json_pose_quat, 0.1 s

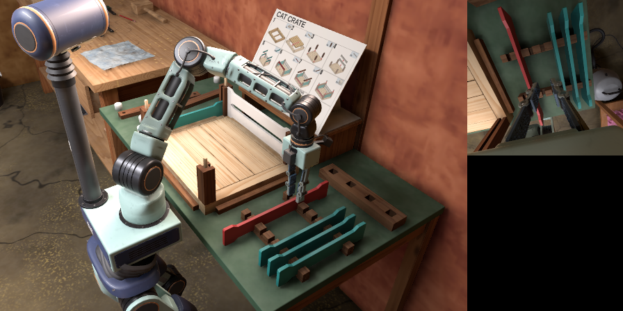R 424 -228 174, 0 0 -100, 0 -100 0, 29. Base. Camera -269 -923 1001, 45 67 -58, 83 -56 0
{"arm": {"position": [0.424, -0.228, 0.174], "rotation": [0.000, 1.000, -0.001, -0.002], "gripper": 0.029}, "base": [0.000, 0.000, 0.000]}

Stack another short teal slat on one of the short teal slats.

{"arm": {"position": [0.426, -0.272, 0.128], "rotation": [0.005, 1.000, -0.002, 0.001]}}
